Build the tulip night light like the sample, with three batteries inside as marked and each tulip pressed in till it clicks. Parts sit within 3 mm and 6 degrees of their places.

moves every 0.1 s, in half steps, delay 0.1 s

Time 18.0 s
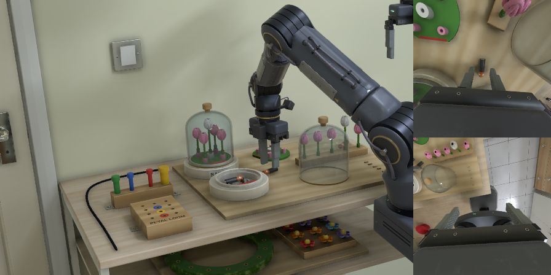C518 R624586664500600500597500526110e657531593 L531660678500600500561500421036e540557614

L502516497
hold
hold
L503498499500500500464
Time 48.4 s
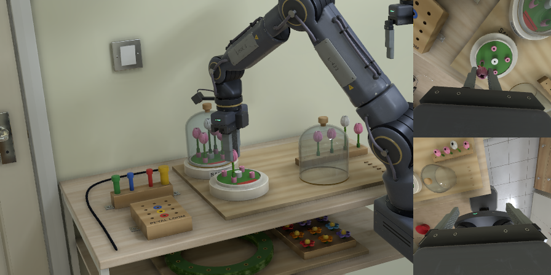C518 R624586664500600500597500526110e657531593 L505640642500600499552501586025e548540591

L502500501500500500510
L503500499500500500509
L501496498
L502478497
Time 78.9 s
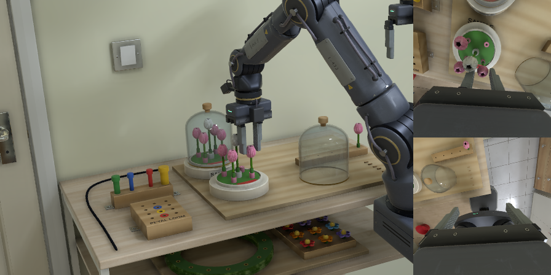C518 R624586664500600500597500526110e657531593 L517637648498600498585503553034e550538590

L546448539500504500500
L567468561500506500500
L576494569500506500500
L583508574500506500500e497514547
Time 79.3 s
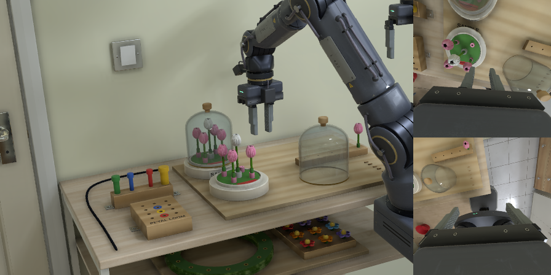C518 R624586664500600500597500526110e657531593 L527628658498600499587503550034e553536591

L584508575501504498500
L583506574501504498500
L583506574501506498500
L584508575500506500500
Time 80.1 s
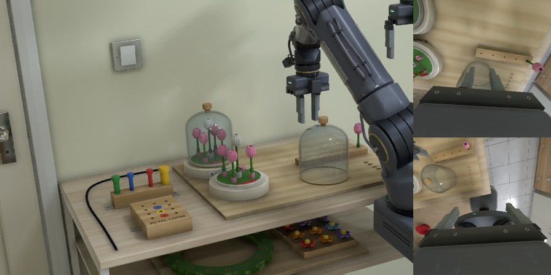C518 R624586664500600500597500526110e657531593 L562632689499600499590501543034e558544615

L601508555501506498500
L602508546
L603508542503506499500
L596508537
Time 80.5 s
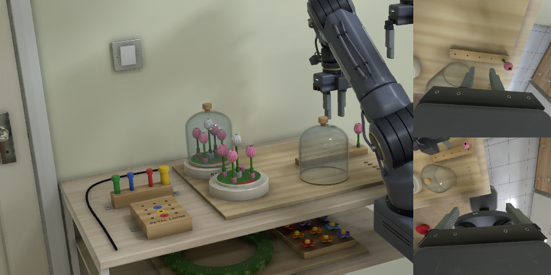C518 R624586664500600500597500526110e657531593 L583634700500600499592501540034e567549627

L585510532500504500500
L557518520500504500500
L532524510
L509518501
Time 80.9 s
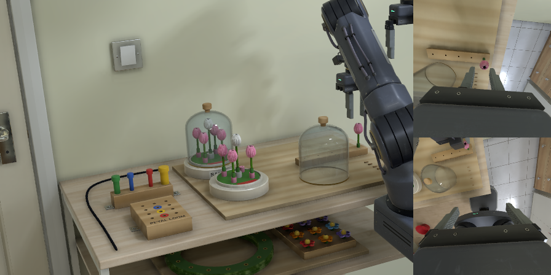C518 R624586664500600500597500526110e657531593 L598637706499600500593501537034e576553635

L503506499
hold
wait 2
L501518498
L501536498
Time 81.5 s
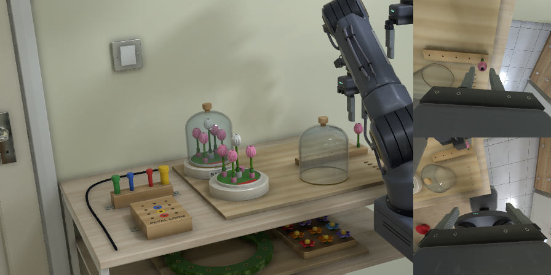C518 R624586664500600500597500526110e657531593 L599639707500600500593500537034e577554636

L501542498
L502532501e492516512
L501518498
hold
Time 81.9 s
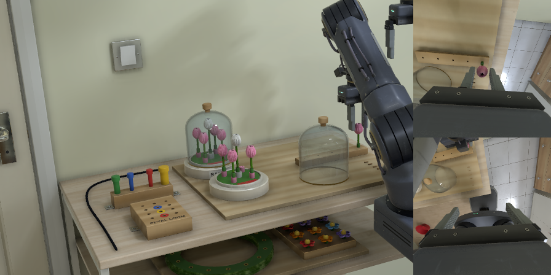C518 R624586664500600500597500526110e657531593 L599647707500600500593500537034e576557638

hold
L501498498500500500484
hold
hold
hold
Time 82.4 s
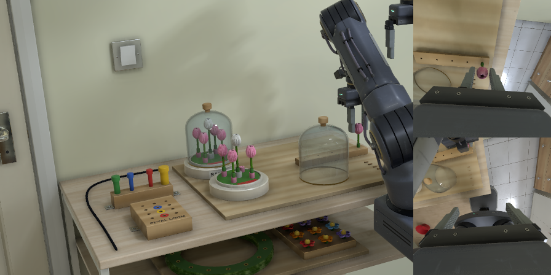C518 R624586664500600500597500526110e657531593 L599648707500600500593500537034e576557639

hold
hold
hold
hold
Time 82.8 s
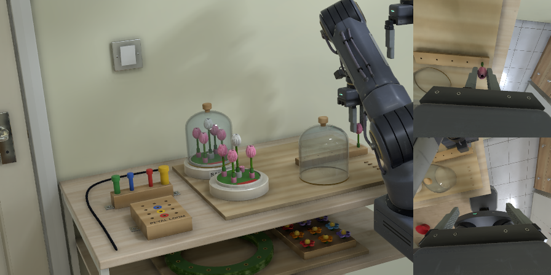C518 R624586664500600500597500526110e657531593 L599648707500600500593500537021e576557639

L499476497
L492456494
L461458483
L426474471
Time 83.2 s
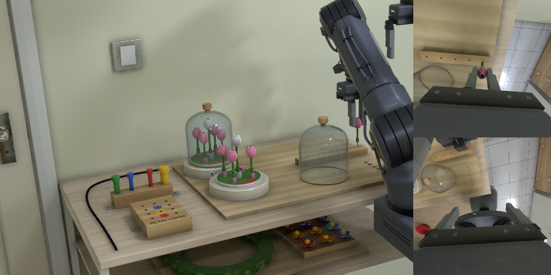C518 R624586664500600500597500526110e657531593 L597642706500600500593500537021e575555637

L404484463
L401488461
L402488462
L402488462
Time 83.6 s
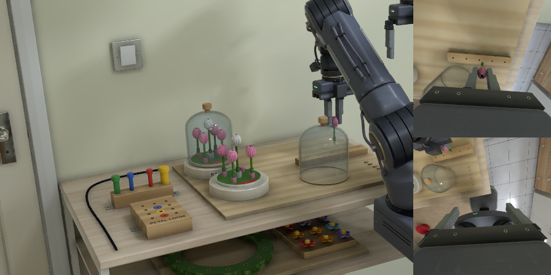C518 R624586664500600500597500526110e657531593 L577639699500600500593500537021e566550629

L402488462
L401488461
L404488460
L403488457
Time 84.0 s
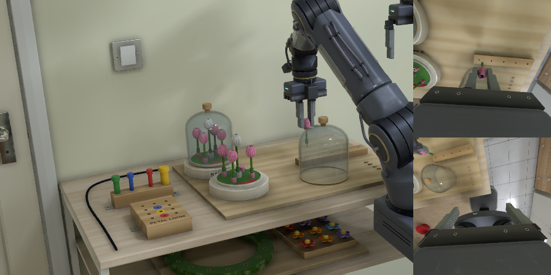C518 R624586664500600500597500526110e657531593 L557637691500600500593500537021e557547620

L406488453
L410488448
L413488443e469496454
L416490439e471496454
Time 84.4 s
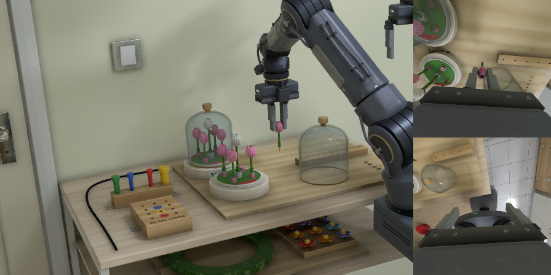C518 R624586664500600500597500526110e657531593 L536635681500600500593500537021e551546611

L422490434
L424488431
L430488432
L442492443
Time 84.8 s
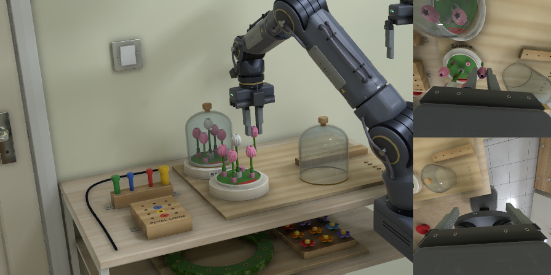C518 R624586664500600500597500526110e657531593 L519633667500600500593500537021e546544601

L461504461
L480514479
L494514491
hold
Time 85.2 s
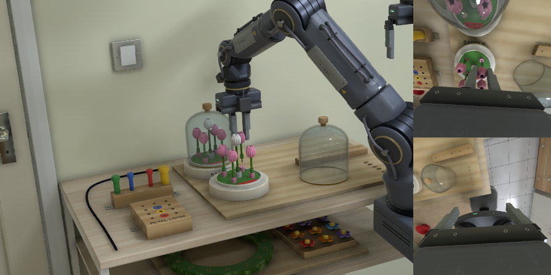C518 R624586664500600500597500526110e657531593 L511634660500600500593500537023e544543596

hold
L503496499500500500505
hold
L503498499500500500505
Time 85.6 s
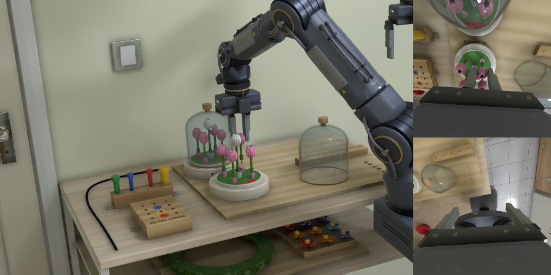C518 R624586664500600500597500526110e657531593 L511635660500600500593500537025e544544596

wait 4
L501500498
L501504498500500500505
L501506498
L501508498
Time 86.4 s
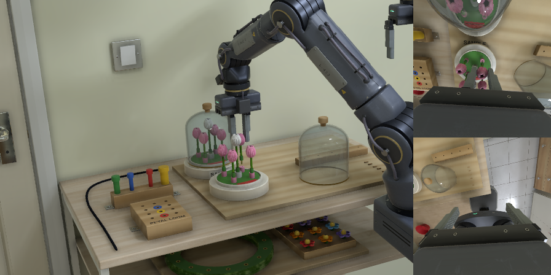C518 R624586664500600500597500526110e657531593 L511635660500600500593500537026e544544597

L501508498
L501508498
L503508499
L503508499
